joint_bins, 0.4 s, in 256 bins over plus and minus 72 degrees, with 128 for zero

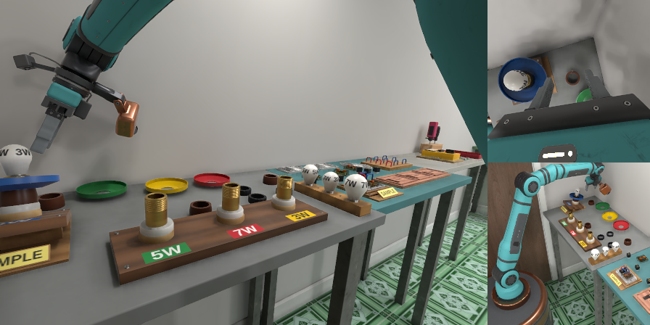R joints -17 23 79 27 72 99, 844 340 891, -2 44 -90, 100 2 -1, 61. Camera 226 237 978, 84 -50 -21, -50 -87 5

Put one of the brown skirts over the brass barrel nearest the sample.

128 131 133 129 125 116 141
